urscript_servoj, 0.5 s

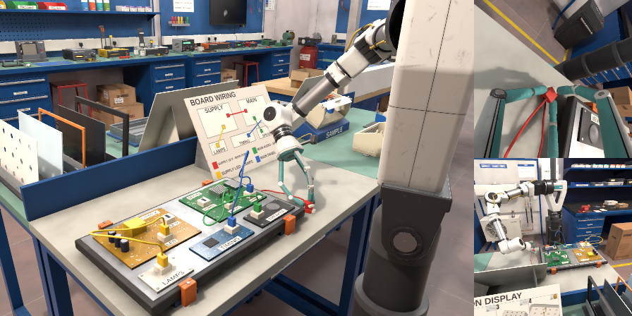R joints 71 74 -119 83 -53 80 95, 242 -354 884, -56 51 -65, 36 86 36, 21, tips 0 -19 199, 12 7 198, -15 9 200. Torso joints 482. Base. Camera 36 580 1377, 39 -84 -37, -90 -43 2
servoj([1.2386, 1.2917, -2.0759, 1.4466, -0.9191, 1.3946, 1.6572])
rq_move(225)
set_thumb([0.000, -0.019, 0.199])
set_index([0.012, 0.007, 0.198])
set_middle([-0.015, 0.009, 0.200])
set_torso([0.482])
set_base([0.000, 0.000, 0.0000])

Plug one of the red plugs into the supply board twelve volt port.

servoj([1.2436, 1.2953, -2.0736, 1.4513, -0.9211, 1.4008, 1.6621])
rq_move(246)
set_thumb([0.000, -0.016, 0.199])
set_index([0.013, 0.008, 0.199])
set_middle([-0.013, 0.005, 0.199])
